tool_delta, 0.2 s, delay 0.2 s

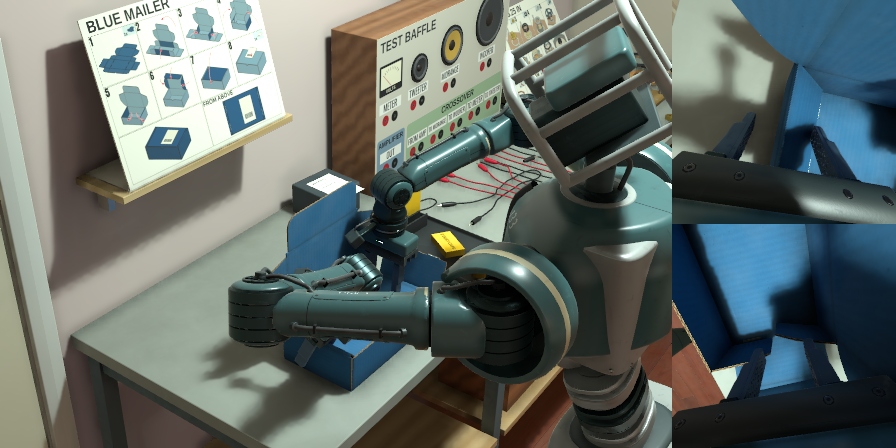R 85 979 1481, -5 100 3, -79 -6 61, 49. L -41 1002 1306, -35 90 27, 62 1 78, 70. Base. Camera 1858, 0 50 87, 100 1 0

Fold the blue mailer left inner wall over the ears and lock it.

R498496515503499500502 L493500518500513500461
